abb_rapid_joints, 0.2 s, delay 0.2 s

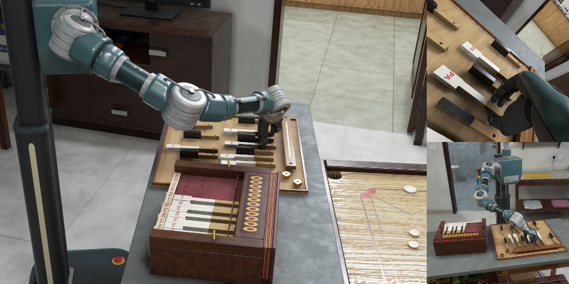R joints 63 27 -75 60 100 -59 -62, 618 -54 30, 0 -1 -100, 13 99 -1, 17, tips 15 31 124, 23 63 126, 6 63 125, -10 41 66, -21 39 60. Torso joints 729. Base. Camera 229 -1686 960, 12 86 -49, 99 -12 2
MoveAbsJ [62.7,27.4,-74.7,60.3,100.3,-59.1,-62.5], vmax, fine, tool0;
g_MoveTo 17.2;
Set_thumb [15.3,30.6,124.1];
Set_index [23.2,62.7,125.7];
Set_middle [6.4,62.9,125.0];
Set_ring [-9.9,40.6,66.2];
Set_little [-21.5,39.0,59.8];
Set_torso [729.1];
Set_base [0.0,0.0,0.0];

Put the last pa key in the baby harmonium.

MoveAbsJ [62.5,27.3,-74.7,60.2,100.2,-58.9,-62.7], vmax, fine, tool0;
g_MoveTo 10.8;
Set_thumb [15.3,37.6,124.1];
Set_index [21.3,58.7,125.7];
Set_middle [4.4,58.9,125.0];
Set_ring [-10.0,40.7,66.2];
Set_little [-21.1,39.8,59.4];
Set_base [-0.2,0.1,0.0];
